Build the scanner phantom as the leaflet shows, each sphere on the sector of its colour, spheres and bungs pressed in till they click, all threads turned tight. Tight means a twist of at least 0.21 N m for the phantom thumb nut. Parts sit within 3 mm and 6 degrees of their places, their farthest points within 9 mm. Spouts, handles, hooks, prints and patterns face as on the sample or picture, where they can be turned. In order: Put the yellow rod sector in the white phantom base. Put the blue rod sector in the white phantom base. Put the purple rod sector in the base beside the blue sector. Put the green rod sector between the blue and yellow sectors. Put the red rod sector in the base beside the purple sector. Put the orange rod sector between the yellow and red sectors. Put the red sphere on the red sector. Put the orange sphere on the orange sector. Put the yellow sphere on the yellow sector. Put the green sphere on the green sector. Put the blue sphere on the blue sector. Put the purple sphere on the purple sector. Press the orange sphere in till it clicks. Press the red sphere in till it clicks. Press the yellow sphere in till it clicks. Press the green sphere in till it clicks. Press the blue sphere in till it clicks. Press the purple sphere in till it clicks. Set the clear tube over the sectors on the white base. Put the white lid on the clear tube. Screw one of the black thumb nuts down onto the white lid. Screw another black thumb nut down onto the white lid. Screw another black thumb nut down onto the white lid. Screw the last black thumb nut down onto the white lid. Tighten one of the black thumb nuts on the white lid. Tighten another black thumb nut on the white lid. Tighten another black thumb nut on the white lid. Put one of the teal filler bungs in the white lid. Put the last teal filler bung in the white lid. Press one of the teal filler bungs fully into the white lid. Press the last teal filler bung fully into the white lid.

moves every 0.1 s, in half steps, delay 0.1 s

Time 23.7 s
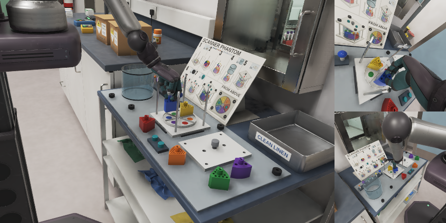C526 R511608496506600499597494474008t515535624i524557625m506557625r490543556l478542551e431490523

R500536498
R498526498
R497518497
R500510498t500506498
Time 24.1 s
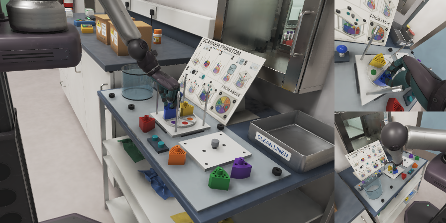C526 R511614496506600499596494474008t515535624i524557625m506557625r490543556l478542551e432495524

hold
R500502498
Rt501508497i499494498m500497499
Rt501510497
Rt501508498i499495499
Rt500502500i499499500m500499500
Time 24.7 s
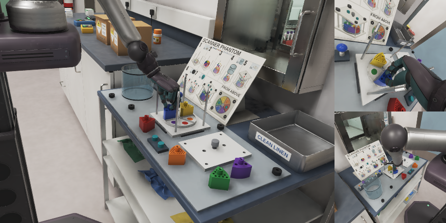C526 R511615496506600499596494474008t515534624i524557626m506557625r490543556l478542551e432495524

R500498498t500498500i500501500m500501500
Rt500496500i500503500m500503500
Rt500496500i500504500m500504500
hold
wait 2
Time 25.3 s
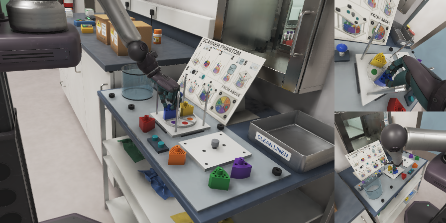C526 R511615496506600499596494474016t515531624i524562626m506561625r490543556l478542551e432495524

hold
R497478497500502500500t501497501i500501500m500502500
R497454497500504500500t501496501
R500424498500512500500t500499500i500503500m500503500r500499502l500499501
R503406493500520500500r500500504l501498505
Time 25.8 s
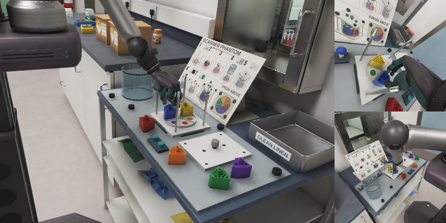C526 R511608496506600498596494471021t515528624i524563626m506563625r490543557l478541551e430489523

R513400477500528500500r500499504l500499504
R526410453500534500500r500497504l500499503
R547444426500536500500r500498504l500500502
R561482406500536500500r500499505
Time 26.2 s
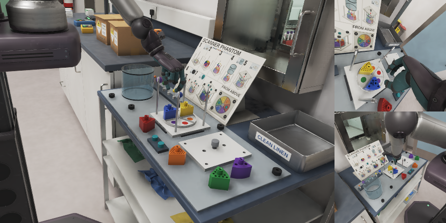C526 R515593489505600497588494454021t515529624i524565626m506565625r490540562l478540556e429479519

R569506396500534500500l501500502
R568516393500532500500
R568516391500532500500l500500502
R566518391500532500500l500500502
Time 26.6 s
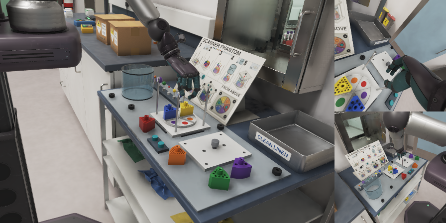C526 R528595471504600497577495436021t515529624i524565626m506565625r490540566l478540558e448482517

R568518391500532498500
R568518393500530498500
R568516393500530498500
R568516393500530500500
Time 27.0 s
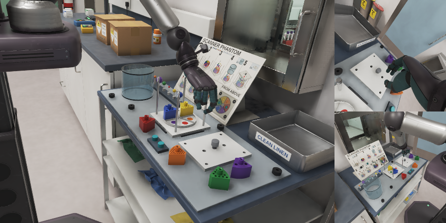C526 R541598452504600496563494423021t515529624i524565626m506565625r490540566l478540560e465488510

R568516393500532500500
R568518391500532500500
R568518391500532500500
R567518395500530500500
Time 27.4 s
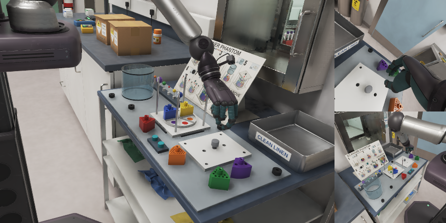C526 R553602433502600495547494412021t515529624i524565626m506565625r490540566l478540560e481497500

R558526409500530498500
R545536426500526498500
R526542453500522498500
R513540477500514500500
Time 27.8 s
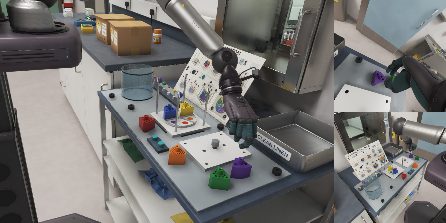C526 R563607419502600495531494405021t515529624i524565626m506565625r490540566l478540560e491508491

R503526493500508500500
hold
hold
hold
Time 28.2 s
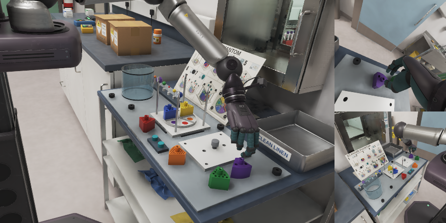C526 R563611419502600494528494404021t515529624i524565626m506565625r490540566l478540560e492511490

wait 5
R500518498
R502536500
R500548500
R500544500
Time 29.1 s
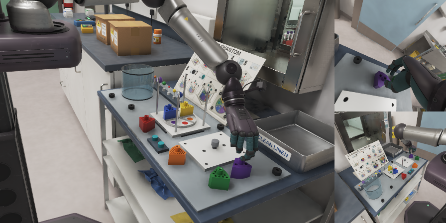C526 R563616419501600494528494404021t515529624i524565626m506565625r490540566l478540560e493516489

R498528500
R498512498
hold
Rt500499501
hold
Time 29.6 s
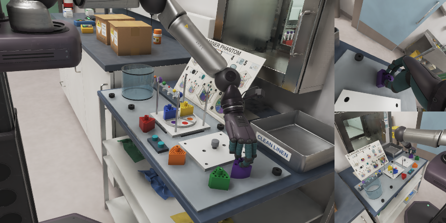C526 R563619419502600494528494404021t515529624i524565626m506565625r490540566l478540560e493518489

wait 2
Rt500505500i500494500m501496501
hold
Rt500506500i500494500m500495500
Rt500506500i500494500m500494500
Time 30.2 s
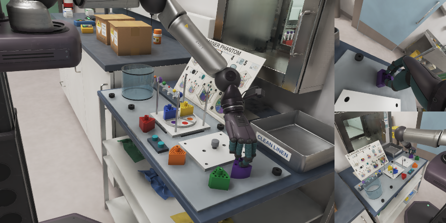C526 R563619419502600495528494404013t515532625i524559626m506561626r490540566l478540560e493518489

Rt500501500i500493500m500494500
Ri499498499m500494499
Rt501507498i499497498m500498498
Rt501513497i499496498m500498498r500500498l501500498
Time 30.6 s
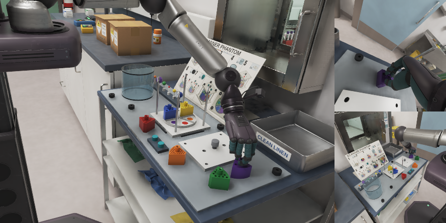C526 R564619419502600495528494404009t514532625i524557626m507556626r490540566l478540560e493518489

Rt502517495i498493498m499496498r500500497
Rt502514496i498493498m499495498r500500497l501500497
R500498498m499494497r500500497
R498480498m500494497r500500497l501500498
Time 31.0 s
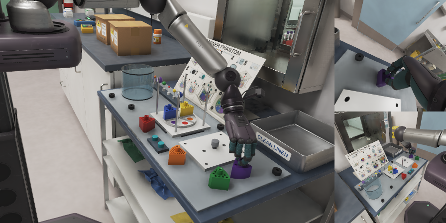C526 R564619419502600495528494404007t514535625i524557626m506557625r490540563l479540556e493518489

R498454498500502500500r500500497l500500498
R500420498500506500500
R498398500500512500500t501513496r500501497l500500498
R489386513500516500500
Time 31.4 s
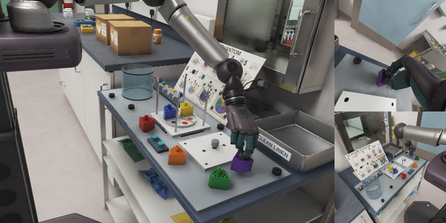C526 R563608419501600494524494403007t515535625i524557626m506557625r490540559l479540554e492510490

R476388532500518500500r500501498l500501498
R458406559500520500500
R444428580500520500500r500501498l500501498
R435446594500520500500
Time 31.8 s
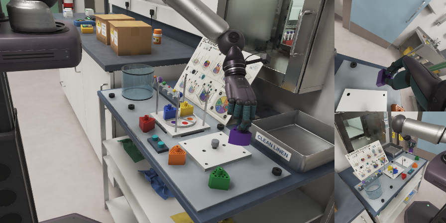C526 R557590428501600494513494401007t515535625i524557626m506557625r490541557l478541552e484498498

R430456600500518500500
R428458600500518502500t500513496r499502499l500501500
R430460602500518502500
R430460600500518502500
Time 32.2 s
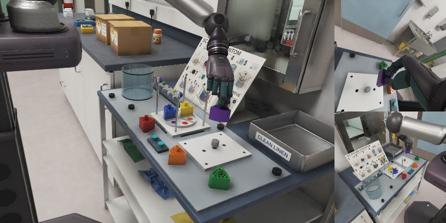C526 R545583446501600494502494400007t515535625i524557626m506557625r490543556l478542551e469493509

R430460602500518500500
R430458600500518502500
R430460602500520502500
R430464600500520502500
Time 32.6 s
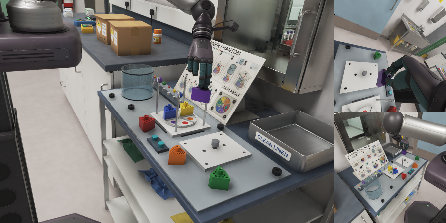C526 R532575464500600494490494401007t515535625i524557626m506557625r490543556l478542551e454488516

R430474602500520500500e431494524
R434504597500522500500
R442540587500526502500
R456580561500526502500
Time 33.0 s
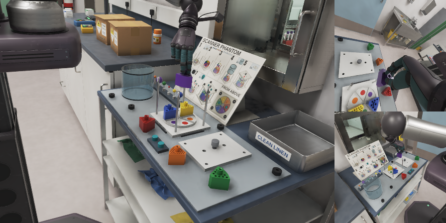C526 R520575482499600494476494403007t515535625i524557626m506557625r490543556l478542551e444489520

R475606536500522502500
R487614513502518500500
R495608503502516500500
R498584498502512500500e530556497
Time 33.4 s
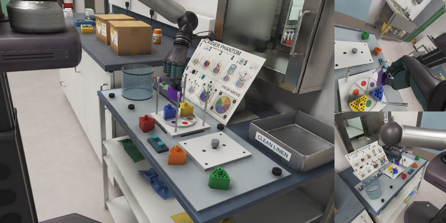C526 R516594487498600494464494407007t515535625i524557626m506557625r490543556l478542551e448500521

R500560498502508500500e522544497
R499532496e510528500
hold
hold
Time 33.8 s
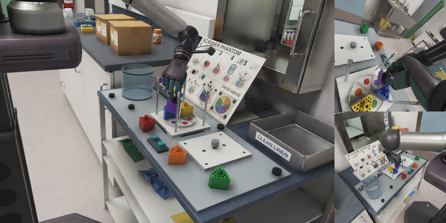C526 R516602487498600494461494408007t515535625i524557626m506557625r490543556l478542551e451506521

hold
R500498498
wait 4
R498500498500494498500
R498504498499486496500
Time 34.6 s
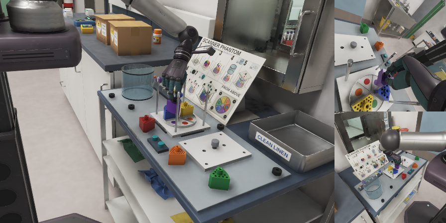C526 R516603487498600495462494408007t515535625i524557626m506557625r490543556l478542551e450506521

R496512499499482496500
R498522498499484496500
R498536498
R500546498500496498500
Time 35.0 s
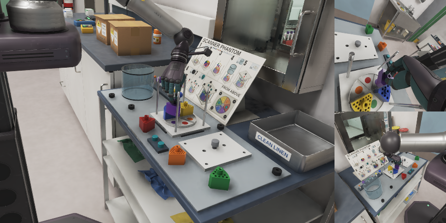C526 R516606487501600494470495405007t515535625i524557626m506557625r490543556l478542551e447508522

R500544498
R499536496
R500526498
R498520498
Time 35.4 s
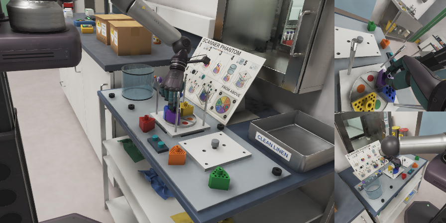C526 R516614487502600494471494405007t515535625i524557626m506557625r490543556l478542551e449513522

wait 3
Rt500506498i499496499m500498499
R500498498t500499500i500499500m500499500
Rt500498500i500502500m500502500
Rt500496500i500504500m500504500
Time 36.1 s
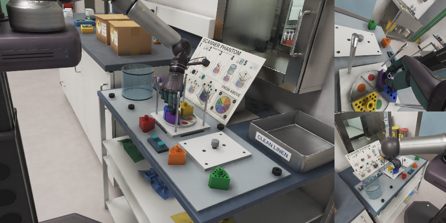C526 R516615487502600494471495405009t515533625i524558626m506558625r490543556l478542551e449514522

Rt500494500i500508500m500507500r500499502l500499501
Ri499507499m500506500r501496503l501498505
Rt501496499i499503499m500502500r500499505l500499503
Rr500499503l501498503
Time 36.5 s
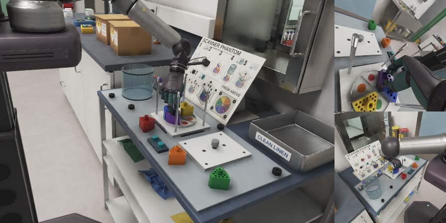C526 R516615487502600494471495405022t515528624i523565625m506565625r490540559l478540555e449514522

Rt501500500i500499500r500501505l501498503
R499496496i500501500m500501500
R497478497500498500500t500501500r500501503
R497454497500494500500r500500502l500500502
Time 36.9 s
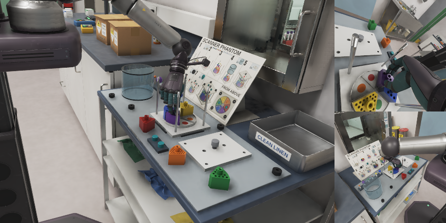C526 R516614487502600494471494404022t516528624i523565625m506565625r490541564l479538558e449513522

R498424498500484500500m500501500
R500402498500472500500e455438510
R501384494500462500500r500499501l500501501e440422507
R504380483500454500500e437414502
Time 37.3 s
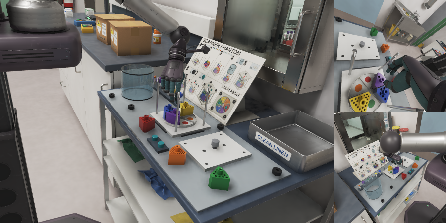C526 R516598487502600494485495401022t515529624i523566625m506565625r490541565l478539559e441502523

R514398452500444502500e454418494
R525428419498438502500
R533472392498442500500
R537506381498448500500
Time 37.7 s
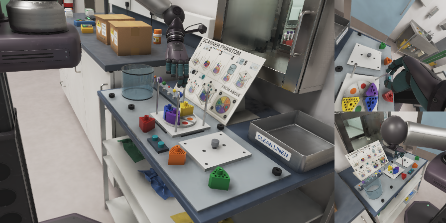C526 R520584476503600495521495402022t515529624i523566625m506566625r490540566l478539560e436488521

R540528376498452500500
R540534376498452500500
R540536376500454500500
R540536374500454498500
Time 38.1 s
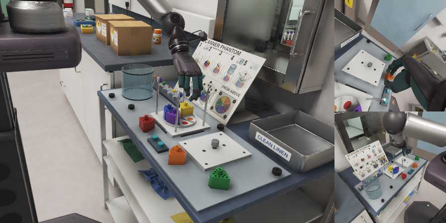C526 R528589454503600496549495413022t515529624i523566625m506566625r490540566l478539560e453483515

R540536374500454498500
R540536374500454498500
R540536376500454500500
R540536376500454500500
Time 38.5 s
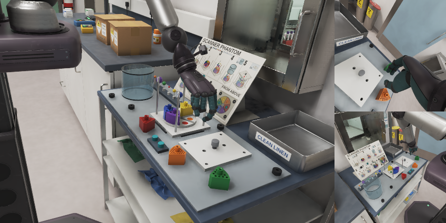C526 R536596432504600496572494431022t515529624i523566625m506566625r490540566l478539560e479475493

R540536376500454498500e614494315
R538536379502454498500e592508317
R532544396502458500500e571524339
R523550421502462500500
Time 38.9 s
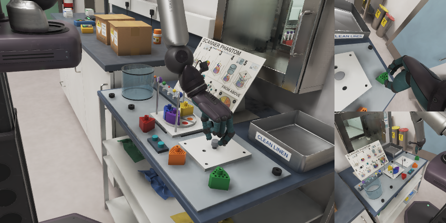C526 R543603411505600497588494454022t515529624i523566625m506566625r490540566l478539560e497476461

R514550452500470500500
R505542476500480498500
R501526494
R498512498500496500500
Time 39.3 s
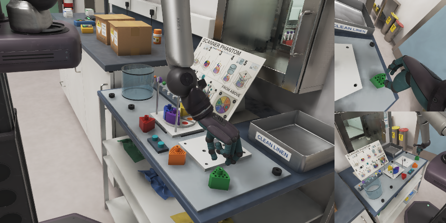C526 R545610405506600498594494467022t515529624i523566625m506566625r490540566l478539560e502482450

R498502498500498500500
hold
hold
hold
hold
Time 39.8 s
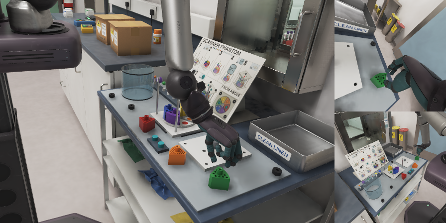C526 R545611405505600498594494468022t515529624i523566625m506566625r490540566l478539560e503483450

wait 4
R498500502
hold
hold
hold
R500516502
R503534503
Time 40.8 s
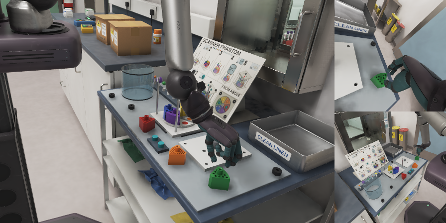C526 R545612405506600498594494468022t515529624i523566625m506566625r490540566l478539560e503483450

R503546503
R500544502
R498528500
hold
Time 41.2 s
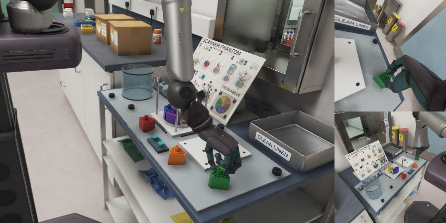C526 R546619406505600498594494468022t515529624i523566625m506566625r490540566l478539560e505491450

hold
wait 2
Rt500503501i500495500m500495500
hold
Rt500504500i500495500m500495500
